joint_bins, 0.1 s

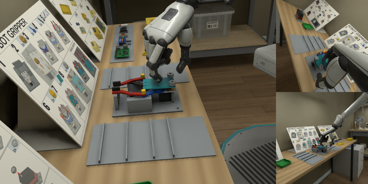R joints 6 1 127 38 22 -66, 583 12 870, 4 -1 -100, 96 27 4, 36, tips 21 28 164, 22 107 168, 9 62 105, -14 56 91, -31 57 83. Torso joints 411. Camera 914 695 1255, -28 -82 -50, -93 36 -9

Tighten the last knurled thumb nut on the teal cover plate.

130 127 127 125 134 127 85 130 128 128 128 128 128 128 128 128 128 129 129 128 128 128 128
